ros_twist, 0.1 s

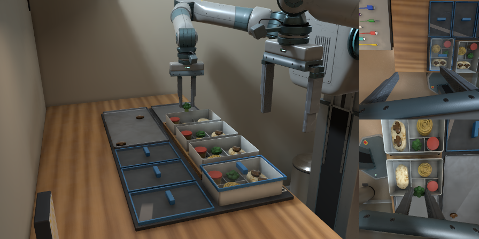R 488 -277 954, 1 -1 -100, 95 -32 1, 35. L 552 348 1115, 0 0 -100, 0 -100 0, 128. Base. Camera 1098 928 1399, -40 -84 -35, -90 44 -2

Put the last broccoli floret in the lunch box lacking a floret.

right_twist: {linear: {x: 0.000, y: 0.000, z: 0.000}, angular: {x: 0.00, y: 0.00, z: 0.00}}
right_gripper: {position: 0.034}
left_twist: {linear: {x: 0.000, y: 0.000, z: 0.000}, angular: {x: 0.00, y: 0.00, z: 0.00}}
left_gripper: {position: 0.128}
cmd_vel: {linear: {x: 0.000, y: 0.000}, angular: {z: 0.00}}
